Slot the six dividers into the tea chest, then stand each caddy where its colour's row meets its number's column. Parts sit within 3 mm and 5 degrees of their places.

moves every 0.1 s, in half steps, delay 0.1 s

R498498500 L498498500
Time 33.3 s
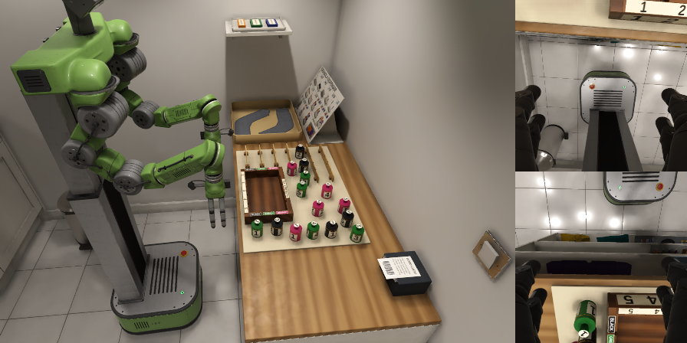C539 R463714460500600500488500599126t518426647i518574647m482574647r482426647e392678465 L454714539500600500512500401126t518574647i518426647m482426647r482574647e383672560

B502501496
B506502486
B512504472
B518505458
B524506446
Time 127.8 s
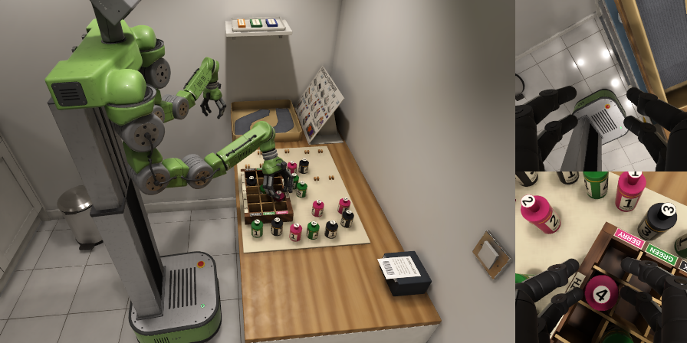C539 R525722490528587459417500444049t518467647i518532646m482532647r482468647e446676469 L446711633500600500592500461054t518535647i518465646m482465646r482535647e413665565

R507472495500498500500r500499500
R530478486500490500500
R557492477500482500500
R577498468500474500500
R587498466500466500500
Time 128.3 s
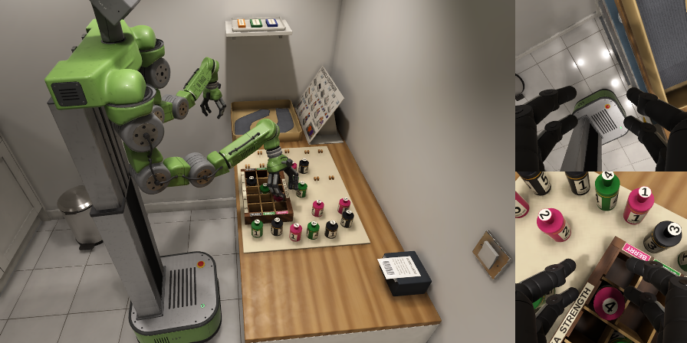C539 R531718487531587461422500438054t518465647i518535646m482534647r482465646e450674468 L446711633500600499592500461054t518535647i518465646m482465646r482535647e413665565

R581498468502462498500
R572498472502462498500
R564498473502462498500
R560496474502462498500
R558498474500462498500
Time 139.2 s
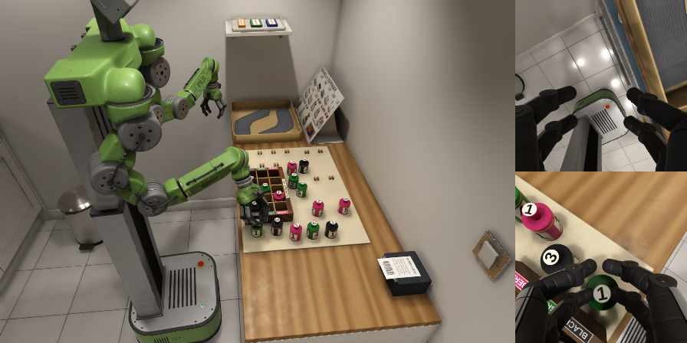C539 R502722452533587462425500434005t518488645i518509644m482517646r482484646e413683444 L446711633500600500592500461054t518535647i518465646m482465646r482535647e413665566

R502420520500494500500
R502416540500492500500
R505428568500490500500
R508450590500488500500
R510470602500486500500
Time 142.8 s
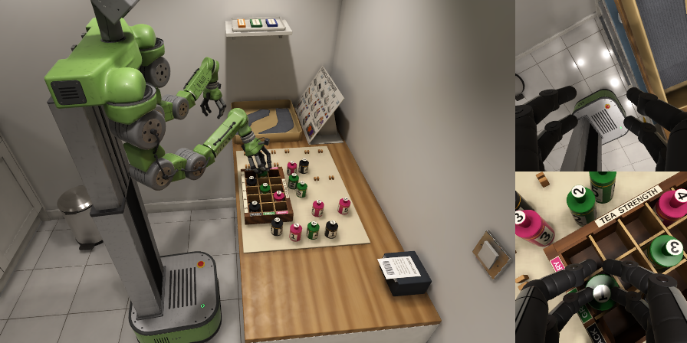C539 R510723530545587478457500410005t518488645i518509644m482517646r482485646e439676479 L446711633500600500592500461054t518535647i518465646m482465646r482535647e413665565

hold
R497498496
Rt500496501i500504501m500498499r500502499
Rt500486502i500515503m500508501r500491501
R500498498t500479502i500523503m500516501r500482501
R500496498t500481501i500522502m500517501r500481501
R500492498r500483500
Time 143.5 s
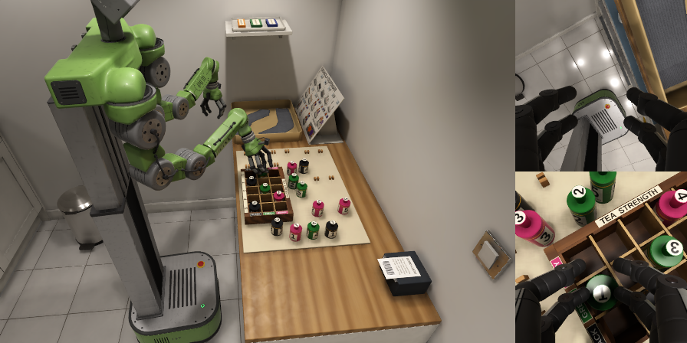C539 R510722529545587478457500410028t518476646i518521646m482522646r482478646e439676479 L446711633500600500592500461054t518535647i518465646m482465646r482535647e413665565

R498482498r500493500
R502472498r500498500
R515478505500494500500r500501500
R535490513500488500500
R553498522500480500500
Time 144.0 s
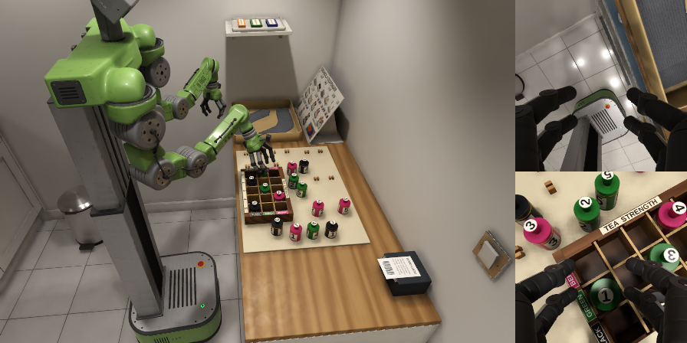C539 R512718530545587479458500409054t518465647i518535647m482534647r482464647e440675480 L446711633500600500592500461054t518535647i518465646m482465646r482535647e413665565

R567498528502472500500
R567496528502468500500
R560496523502466498500
R557498521502466498500
R560498523502466500500
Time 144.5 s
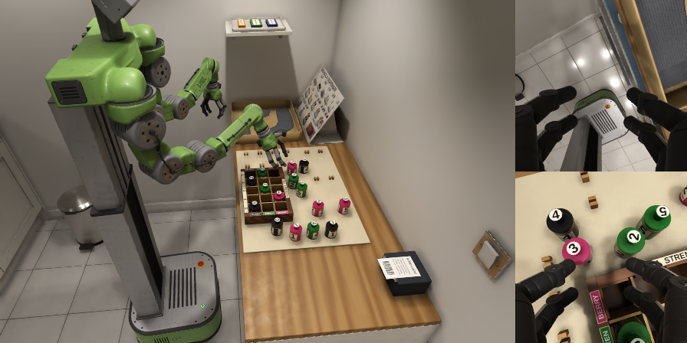C539 R530718538549587491484499401054t518465647i518535647m482535647r482465647e448672484 L446711633500600500592500461054t518535647i518465646m482465646r482535647e413665565

R564498526502468500500
R564498526502474500500
R547502519502482500500
R527504511502490498500
R511504502
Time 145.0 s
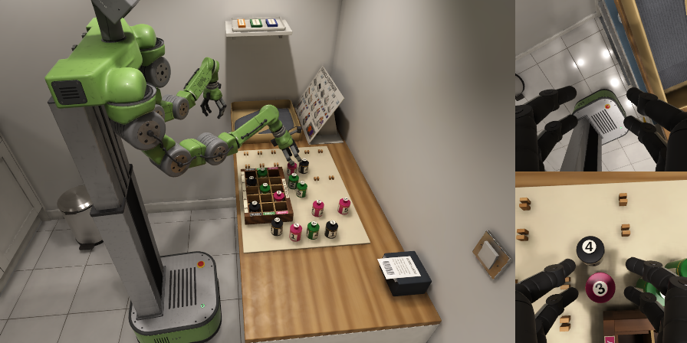C539 R545719545549587503506499400054t518465647i518535647m482535647r482465647e459666488 L446711633500600500592500461054t518535647i518465646m482465646r482535647e413665565

hold
hold
hold
R496512499t500503500i500497500m500497500r500503500
R494526499t500508500i500492500m500492500r500509500
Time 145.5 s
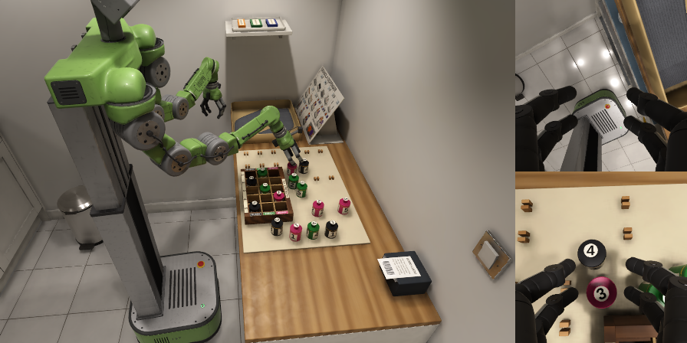C539 R546719545550587504507500400054t518465647i518535647m482535647r482465647e459666488 L446711633500600500592500461054t518535647i518465646m482465646r482535647e413665565

R493524497500498500500t500512500i500488500m500488500r500512500
R495516497t500512500i500488500m500488500r500512500
Rt500512500i500488500m500488500r500513500
Rt500501499i500497499m500497499r500503499
Rt500503499i500494498m500493498r500507498
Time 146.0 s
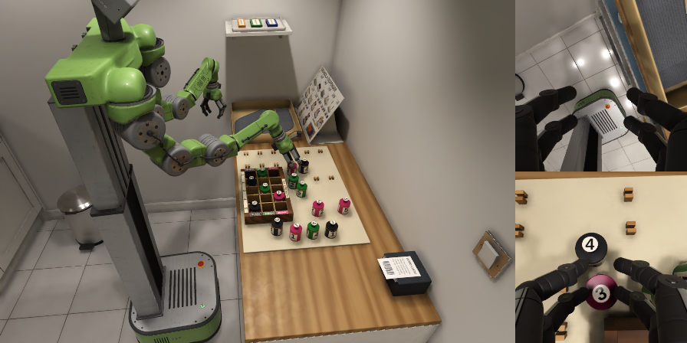C539 R545724545550587504508500400026t518479647i518522647m482522647r482478647e459668488 L446711633500600499592500461054t518535647i518465646m482465646r482535647e413665565

Rt500505498i500491497m500490497r500509497
Rt500508499
hold
hold
R499492496
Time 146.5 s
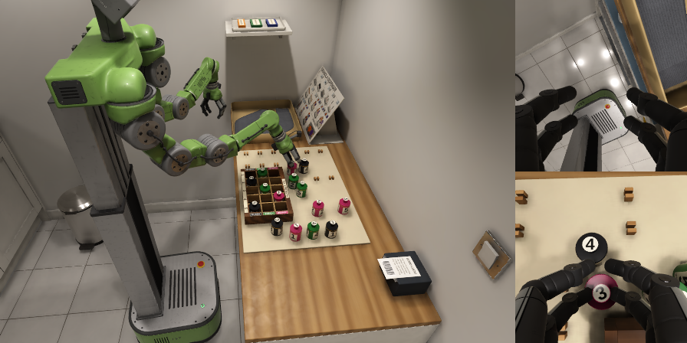C539 R545724545550587504508500400008t518487645i518511644m482516646r482484646e459668488 L446711633500600499592500461054t518535647i518465646m482465646r482535647e413665565

R497476496500504500500
R494456491500508500500m500494498
R487440476500514500500
R477436456500522500500
R470448441500530500500
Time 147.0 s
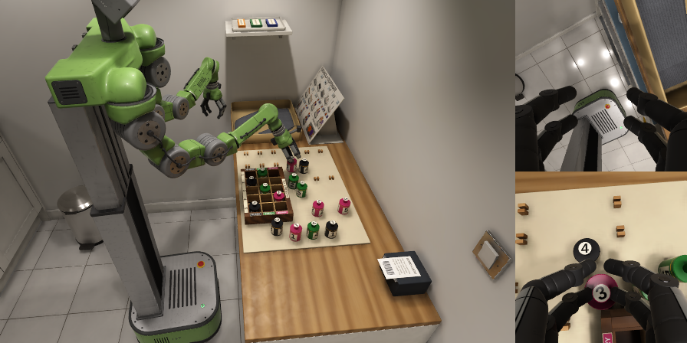C539 R543714542550587500500500400007t518488645i518511644m482516646r482484646e458666487 L446711633500600499592500461054t518535647i518465646m482465646r482535647e413665565

R466462431500534500500
R466476431500536500500
R468484433498536500500
R468492433498536502500
R465494427498536500500
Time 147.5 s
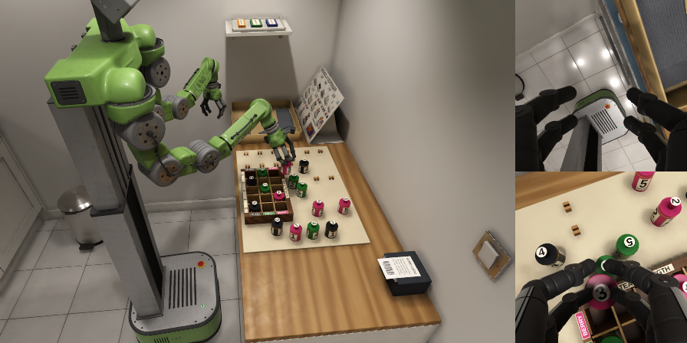C539 R535706525548586486470501405007t518488645i518511644m482516646r482484646e452669481 L446711633500600499592500461054t518535647i518465646m482465646r482535647e413665565

R462498420498534500500
R459500416498530500500
R466504431498522500500
R476508452498514500500
R489506474498508502500
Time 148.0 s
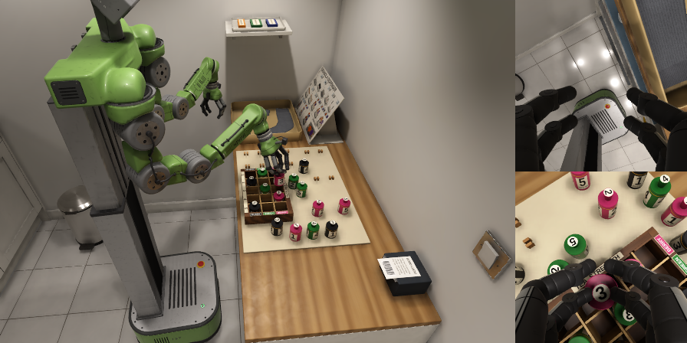C539 R525707506543586474448501415007t518488645i518511644m482516646r482484646e445673472 L446711633500600499592500461054t518535647i518465646m482465646r482535647e413665565

R496502491
hold
hold
hold
hold
hold
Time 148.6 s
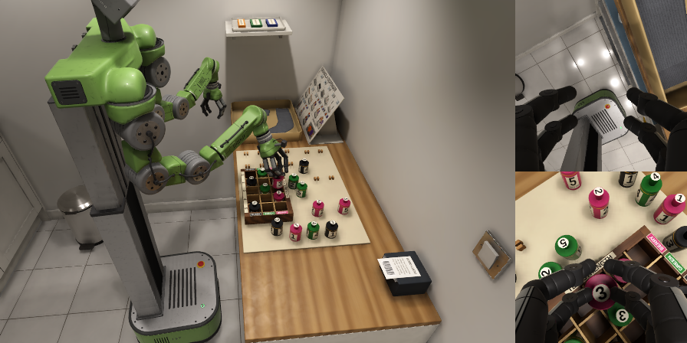C539 R525708504542587473445500416007t518488645i518511644m482516646r482484646e444673470 L446711633500600499592500461054t518535647i518465646m482465646r482535647e413665565

hold
hold
R498504498
R498510498
R498518498
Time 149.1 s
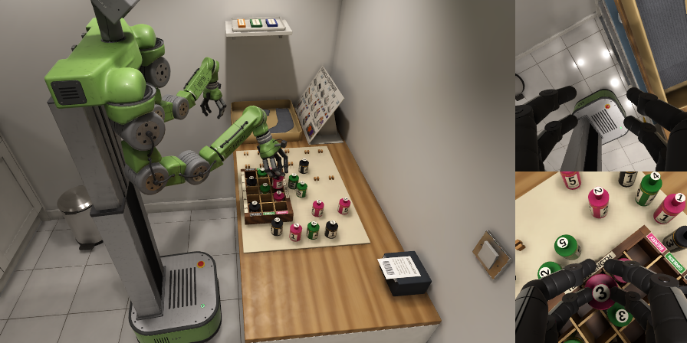C539 R525708504542587473445500416007t518488645i518511644m482516646r482484646e444673470 L446711633500600499592500461054t518535647i518465646m482465646r482535647e413665565

R498524498
R498532498
R498538498
R498538498
R498536498
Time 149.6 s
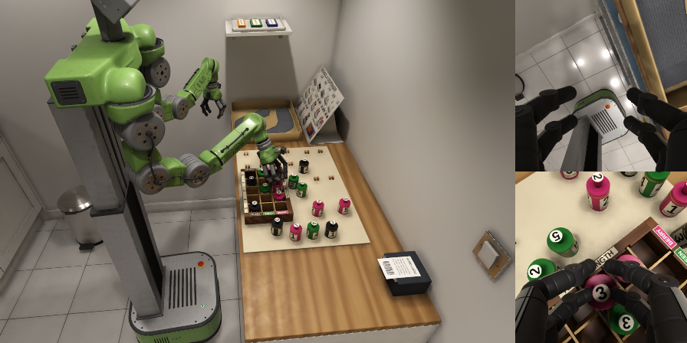C539 R525717504542587472445499416007t518488645i518511644m482516646r482484646e443676470 L446711633500600500592500461054t518535647i518465646m482465646r482535647e413665565

R497528496
R497520496
R500510498
hold
hold
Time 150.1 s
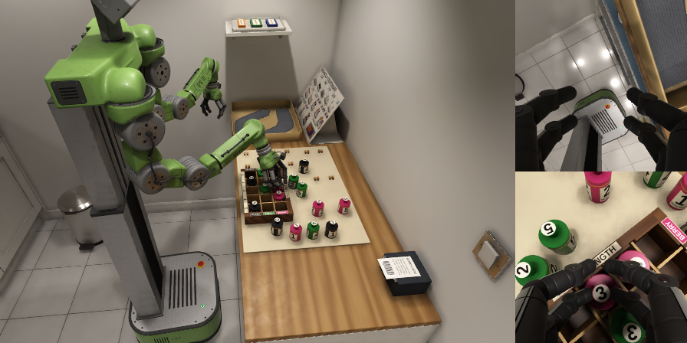C539 R525723504542587473445500416007t518488645i518511644m482516646r482484646e442679469 L446711633500600500592500461054t518535647i518465646m482465646r482535647e413665565

hold
R497498496t500498500i500502501m500497499r500504499
Rt500490501i500511502m500505500r500495500
R498496498t500481502i500520503m500515501r500485501
Rt500480501i500522502m500518501r500482501
R500496498
R499494496t500494500
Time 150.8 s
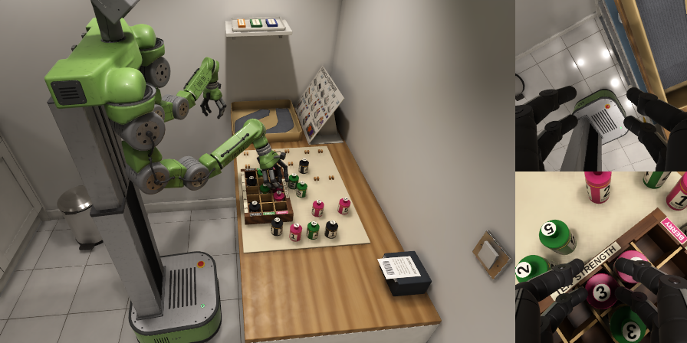C539 R525722504542587473446500416033t518475646i518523646m482524646r482476646e442679469 L446711633500600500592500461054t518535647i518465646m482465646r482535647e413665565

R501480496
R509468494500498498500
R534470487500492498500
R563482479500488498500
R588488470500482498500
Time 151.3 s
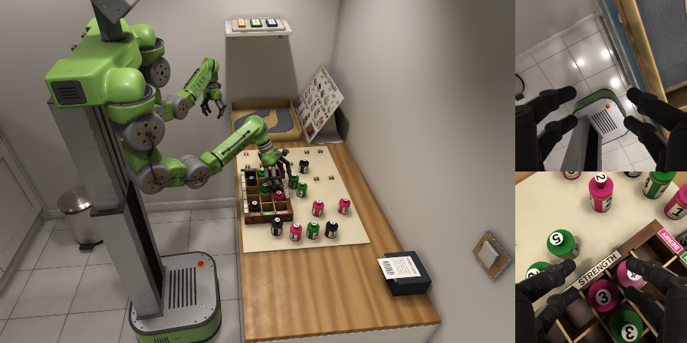C539 R528717503543586473448500415054t518465647i518535647m482534647r482465647e444677469 L446711633500600499592500461054t518535647i518465646m482465646r482535647e413665565

R601492466499474496500
R605496465499468494500
R603496465498464492500
R599496466498462492500
R599498466500462492500
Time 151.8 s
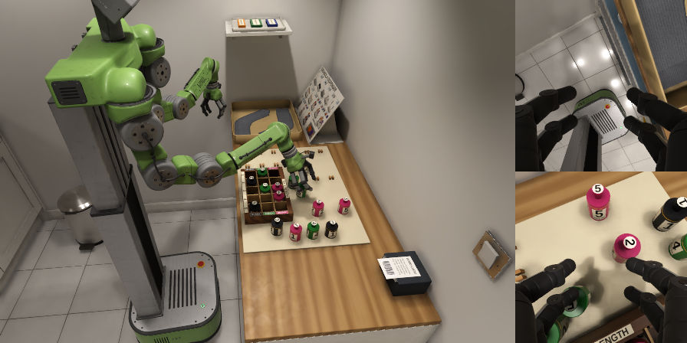C539 R555716495550585483469499405054t518465647i518535647m482535647r482465647e456674468 L446711633500600500592500461054t518535647i518465646m482465646r482535647e413665565

R601498466500464492500
R603500465500466492500
R603502465501472494500
R595504467501478496500
R569508476501484496500
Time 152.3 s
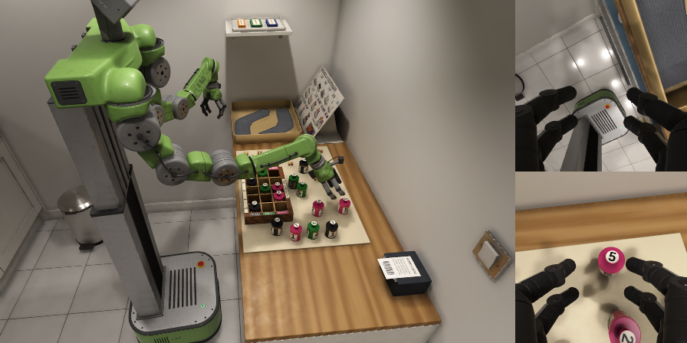C539 R579716488557582498498499400054t518465647i518535647m482535647r482465647e473667464 L446711633500600500592500461054t518535647i518465646m482465646r482535647e413665565

R540512484501490496500
R515508493502496498500
hold
R496498499
hold
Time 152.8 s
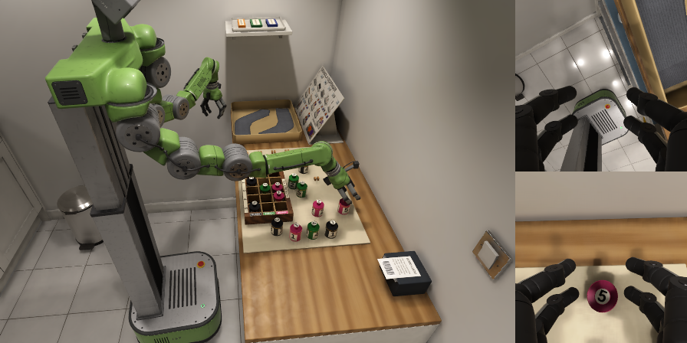C539 R593718484558581504508500400054t518465647i518535647m482535647r482465647e481661462 L446711633500600500592500461054t518535647i518465646m482465646r482535647e412665565

R498502498t500503500i500497500m500497500r500503500
R495514497t500508500i500492500m500492500r500509500
R493526495t500512500i500488500m500488500r500512500
R493526495t500512500i500488500m500488500r500512500
R495514497t500512500i500488500m500488500r500512500
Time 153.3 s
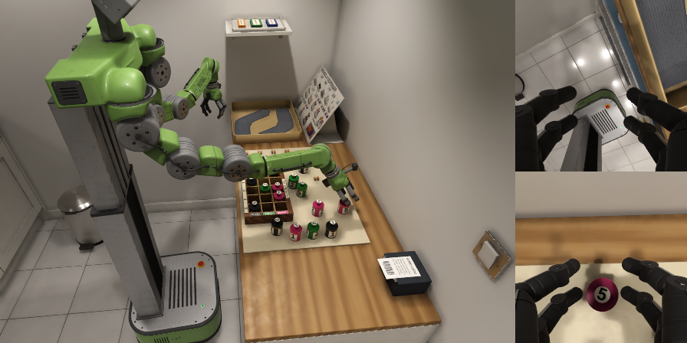C539 R592721484558581504508500400045t518470647i518531647m482531647r482470647e481663462 L446711633500600500592500461054t518535647i518465646m482465646r482535647e413665565

R498504498t500503500i500498500m500498500r500502500
Rt500505499i500493498m500493498r500508498
Rt500506498i500491497m500491497r500510497
hold
Rm500493498
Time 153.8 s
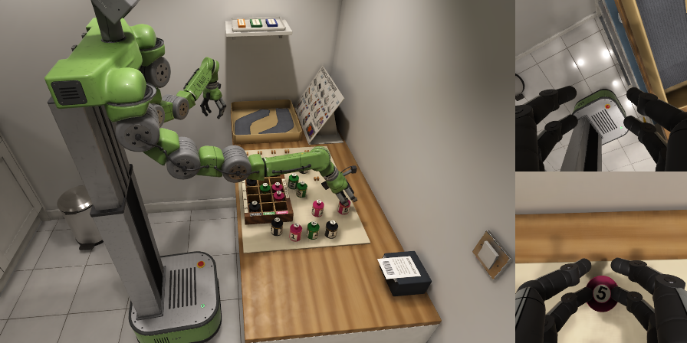C539 R592724484558581504508500400017t518484646i518517645m482517646r482484646e481663462 L446711633500600500592500461054t518535647i518465646m482465646r482535647e413665565

hold
hold
R498492498
R496472499500504500500
R491446498500510500500
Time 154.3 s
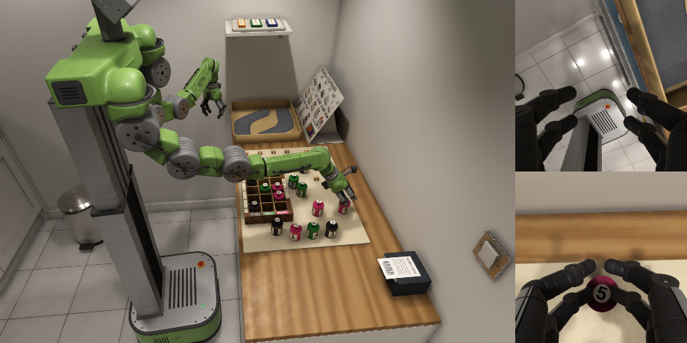C539 R592723484558581504508500400008t518487645i518511644m482517646r482484646e481663462 L446711633500600500592500461054t518535647i518465646m482465646r482535647e413665565

R473424497500520500500
R450414496500528500500
R429428494500534500500
R417454492500538500500
R417478492500540500500
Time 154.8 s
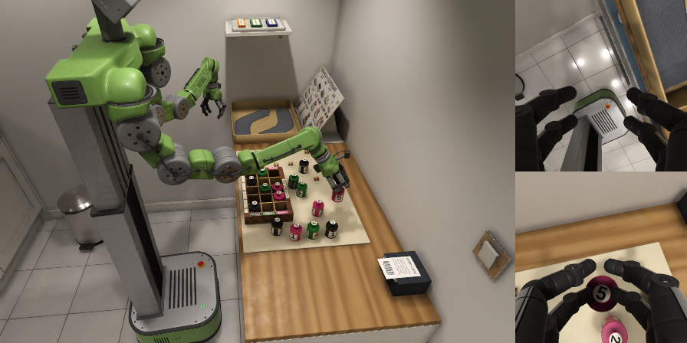C539 R583706483559581493488500401008t518487645i518511644m482517646r482484646e473665463 L446711633500600499592500461054t518535647i518465646m482465646r482535647e413665565

R421490493500540500500
R425498492500540502500
R427504492498540502500
R427506492498540502500
R423506493500540502500
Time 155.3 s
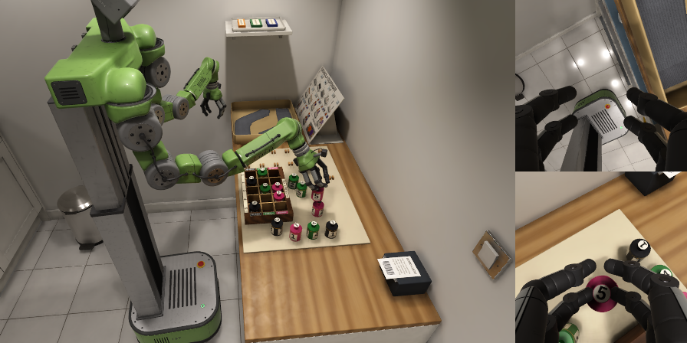C539 R560703481552581471451500413008t518488645i518511644m482517646r482484646e461671466 L446711633500600499592500461054t518535647i518465646m482465646r482535647e413665565

R417506492500540500500
R409506492498540500500
R400508489498538502500
R398510490500534502500
R416512490500526502500
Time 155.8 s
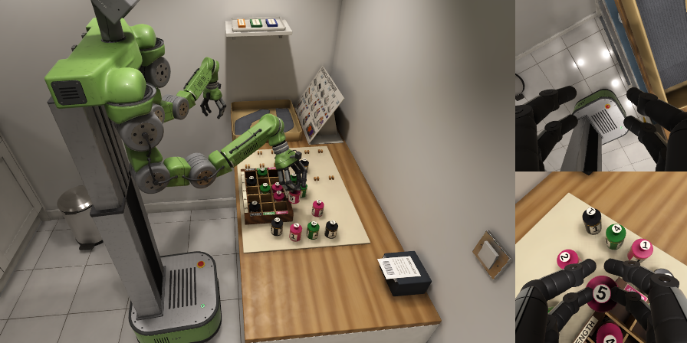C539 R539705479540581457426501432008t518488645i518511644m482517646r482484646e450673466 L446711633500600499592500461054t518535647i518465646m482465646r482535647e413665565

R439512492498518502500
R468508494498510502500
hold
hold
hold
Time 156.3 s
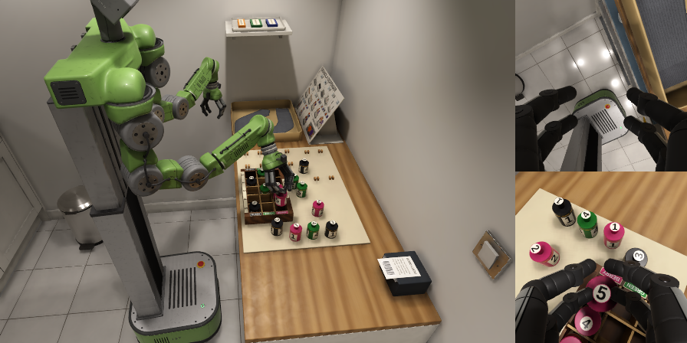C539 R526707477534581452418500443007t518488645i518511644m482517646r482484646e443675464 L446711633500600500592500461054t518535647i518465646m482465646r482535647e413665565

hold
hold
R495502497m500494498r500505498
Rr500506498
hold
hold
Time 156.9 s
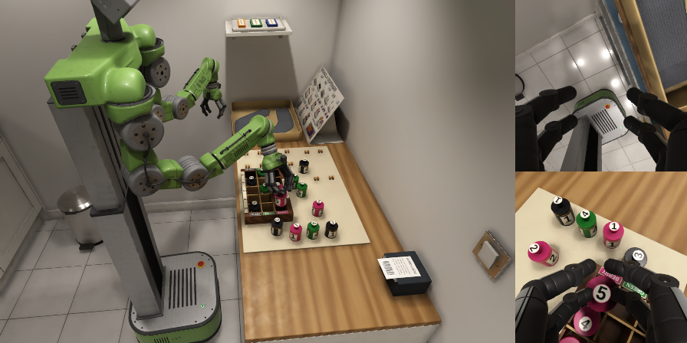C539 R525707477533581452418500443007t518488645i518511644m482517646r482484646e443675464 L446711633500600500592500461054t518535647i518465646m482465646r482535647e413665565

R500504500
R502510500
R502518498
R500526498
R498534498
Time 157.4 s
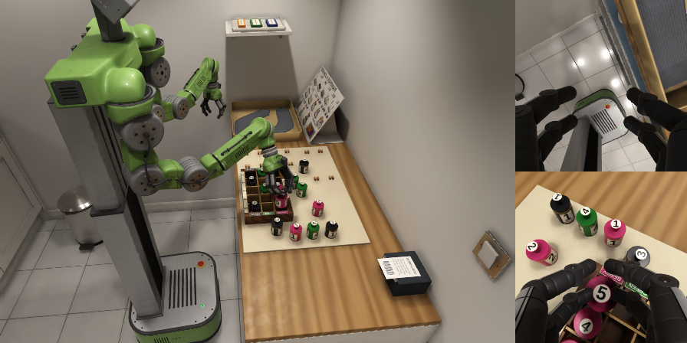C539 R526711478533581451418500443007t518488645i518511644m482517646r482484646e443676464 L446711633500600500592500461054t518535647i518465646m482465646r482535647e413665565

R498536498
R498538498
R498536498
R497528496
R498518498
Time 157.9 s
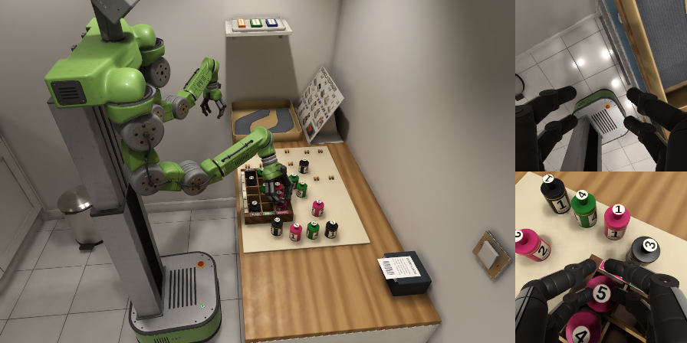C539 R526721478533581451418500443007t518488645i518511644m482517646r482484646e443680464 L446711633500600500592500461054t518535647i518465646m482465646r482535647e413665565

R498508498
hold
hold
Rt500498501i500502501m500496499r500504499
Rt500490501i500511502m500505500r500495500
R500496498t500481502i500520503m500515501r500484501
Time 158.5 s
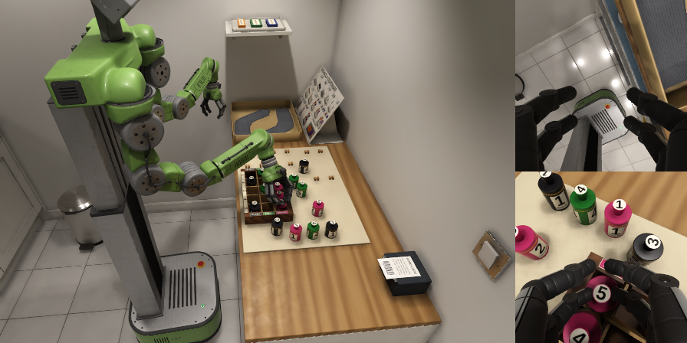C539 R526722478533581452418500443008t518487645i518511644m482517646r482484646e442680464 L446711633500600500592500461054t518535647i518465646m482465646r482535647e413665565

Rt500480501i500522502m500518501r500481501
hold
R497494496i500508500
R497480496
R499466494502498500500m500501500
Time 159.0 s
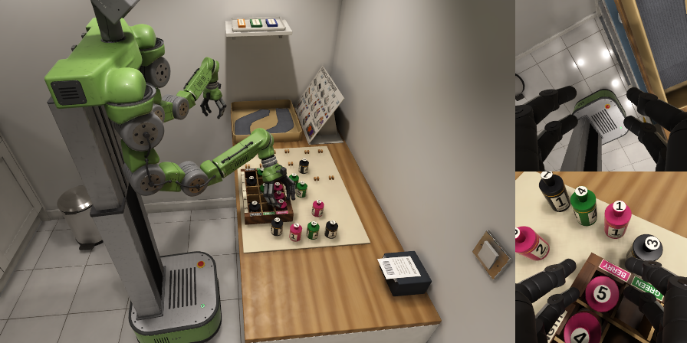C539 R526721478533581452418500443053t518465647i518534647m482535647r482466647e442680464 L446711633500600500592500461054t518535647i518465646m482465646r482535647e413665565

R506468478502488502500
R515478460502478502500
R519488451502470502500
R519494451503466504500
R516500456503464504500
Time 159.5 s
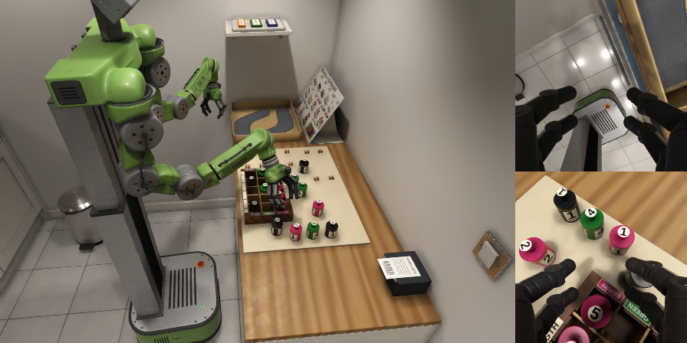C539 R529715470540582460429500430054t518465646i518535647m482535647r482465647e439680459 L446711633500600499592500461054t518535647i518465646m482465646r482535647e413665565

R513500461503466504500
R513500463502466502500
R515500462502466502500
R515502460503464504500
R516502458503464504500
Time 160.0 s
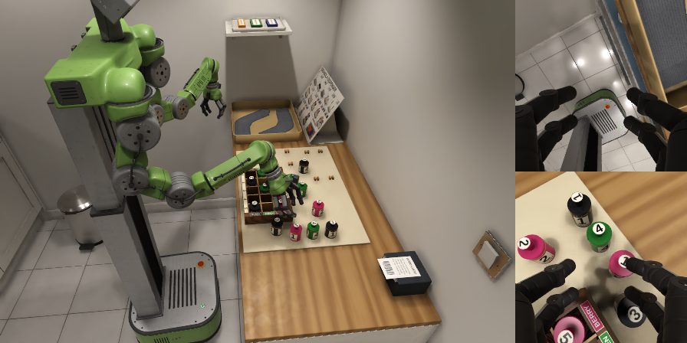C539 R533716461547585475452500412054t518465646i518535647m482535647r482465647e434683452 L446711633500600499592500461054t518535647i518465646m482465646r482535647e413665565

R519504451501468504500
R519508449500470502500
R515512460500478502500
R508514476500488502500
R504508487500494500500
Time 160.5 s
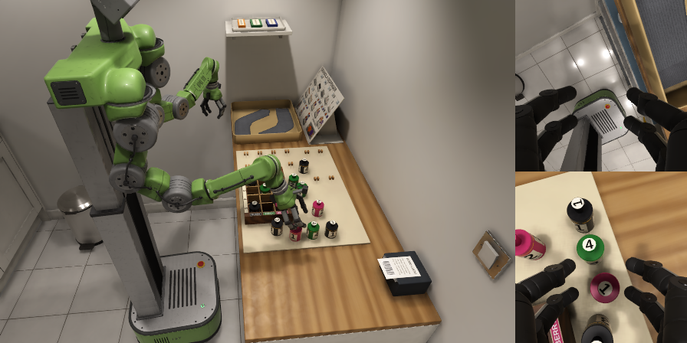C539 R539718450549587490480500402054t518465646i518535647m482535647r482465647e434683448 L446711633500600500592500461054t518535647i518465646m482465646r482535647e413665565

hold
hold
hold
R498514500t500505500i500494500m500494500r500506500
R498528500t500511500i500489500m500489500r500511500
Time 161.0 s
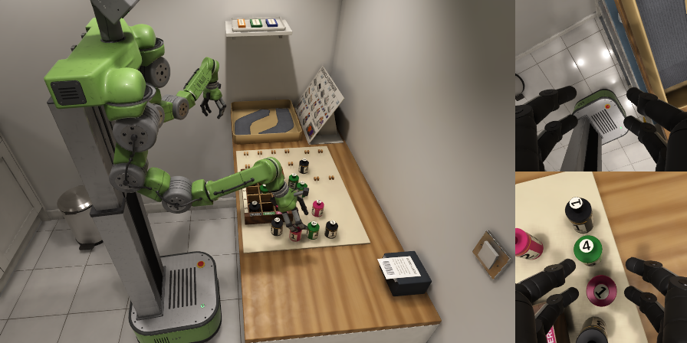C539 R539719449549586491482500402054t518465646i518535647m482535647r482465647e434683447 L446711633500600500592500461054t518535647i518465646m482465646r482535647e413665565

R498526500t500512500i500488500m500488500r500512500
R498514498t500512500i500488500m500488500r500513500
R498506498t500512500i500488500m500488500r500512500
Rt500503500i500495499m500495499r500505499
Rt500506498i500491497m500489497r500510497
